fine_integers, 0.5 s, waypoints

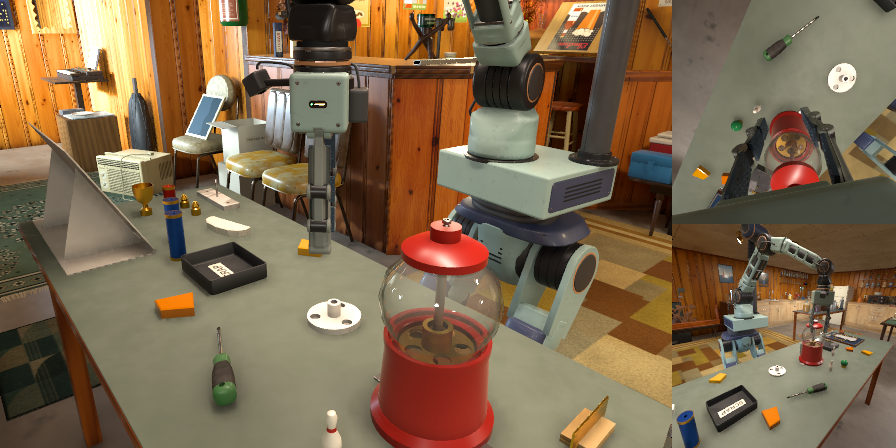R 564 176 264, 1 0 -100, -61 -80 0, 60. Base. Camera 864 665 486, -51 -78 -36, -84 55 0
56443,17585,26378,29751,-10043,116,5953,0,0,0

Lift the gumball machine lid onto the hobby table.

50902,22938,32233,31410,-73,-15,5955,-12,0,0
